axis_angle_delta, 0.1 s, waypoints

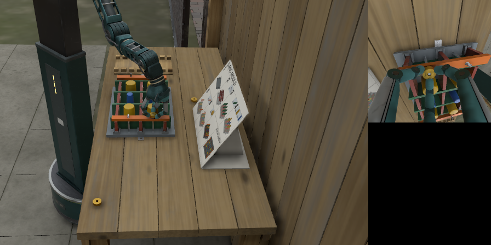R -43 -514 107, -3 21 -98, -19 96 21, 24, tips 0 -21 152, 17 10 151, -17 10 152. Base. Camera -1028 -1502 1054, 63 52 -58, 66 -75 5

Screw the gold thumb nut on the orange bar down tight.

position: 0.1 -0.1 0.1; rotation: -0.03 0.00 1.00 4.9; gripper: 2.3; thumb: 0.0 -0.1 0.0; index: 0.0 0.0 0.0; middle: 0.0 0.0 0.0
base: 0.0 0.0 0.0
